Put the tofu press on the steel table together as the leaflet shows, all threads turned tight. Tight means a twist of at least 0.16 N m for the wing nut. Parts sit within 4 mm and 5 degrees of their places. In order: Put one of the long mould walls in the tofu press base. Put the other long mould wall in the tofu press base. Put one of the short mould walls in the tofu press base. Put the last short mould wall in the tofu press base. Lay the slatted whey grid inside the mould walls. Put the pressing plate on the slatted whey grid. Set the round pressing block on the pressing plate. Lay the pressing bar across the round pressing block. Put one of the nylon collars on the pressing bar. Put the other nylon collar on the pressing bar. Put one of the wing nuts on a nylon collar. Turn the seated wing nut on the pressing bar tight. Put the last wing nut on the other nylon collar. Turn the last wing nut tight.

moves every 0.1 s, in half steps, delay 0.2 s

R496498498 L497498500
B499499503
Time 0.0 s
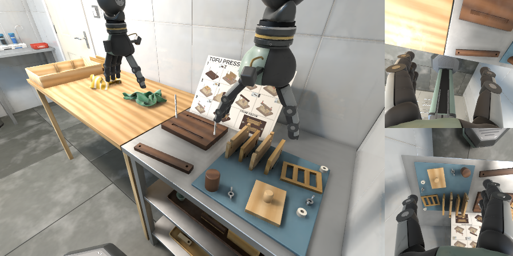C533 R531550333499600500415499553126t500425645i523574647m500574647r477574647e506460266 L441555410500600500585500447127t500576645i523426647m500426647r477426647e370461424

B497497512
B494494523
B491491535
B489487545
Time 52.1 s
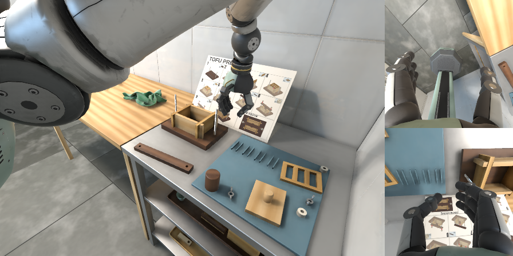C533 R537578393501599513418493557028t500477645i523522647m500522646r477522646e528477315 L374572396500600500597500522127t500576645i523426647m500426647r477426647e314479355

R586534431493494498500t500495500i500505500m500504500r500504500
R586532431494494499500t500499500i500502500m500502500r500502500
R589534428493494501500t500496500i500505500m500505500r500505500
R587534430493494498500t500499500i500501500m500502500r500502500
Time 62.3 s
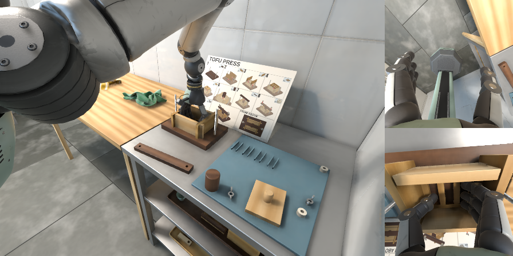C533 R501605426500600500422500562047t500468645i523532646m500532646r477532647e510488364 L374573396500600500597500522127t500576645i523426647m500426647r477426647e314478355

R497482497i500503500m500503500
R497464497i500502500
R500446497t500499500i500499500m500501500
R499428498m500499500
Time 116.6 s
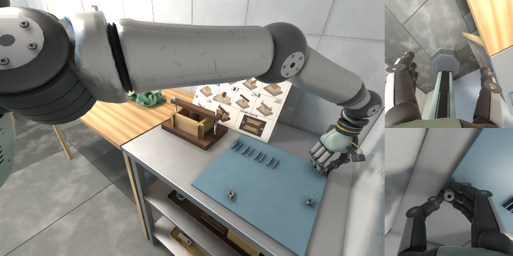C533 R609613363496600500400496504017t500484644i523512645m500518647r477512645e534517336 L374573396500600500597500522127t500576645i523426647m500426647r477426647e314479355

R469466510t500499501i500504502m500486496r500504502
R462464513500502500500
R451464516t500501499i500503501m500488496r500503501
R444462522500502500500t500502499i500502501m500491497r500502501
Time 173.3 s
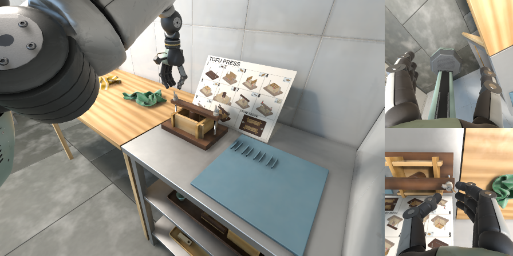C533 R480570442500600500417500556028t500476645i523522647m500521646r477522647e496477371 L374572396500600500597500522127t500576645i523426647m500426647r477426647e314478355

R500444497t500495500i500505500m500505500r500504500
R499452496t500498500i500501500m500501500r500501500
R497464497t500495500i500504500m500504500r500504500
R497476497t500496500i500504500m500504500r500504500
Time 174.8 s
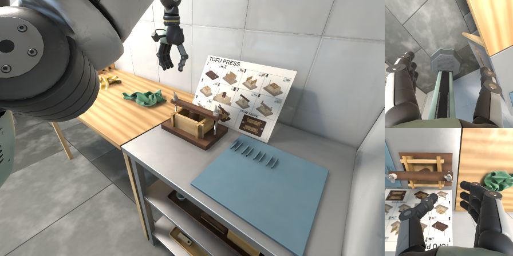C533 R480552443500600500417500556045t500468645i523531647m500530647r477530647e492470368 L374573396500600500597500522127t500576645i523426647m500426647r477426647e314478355

done
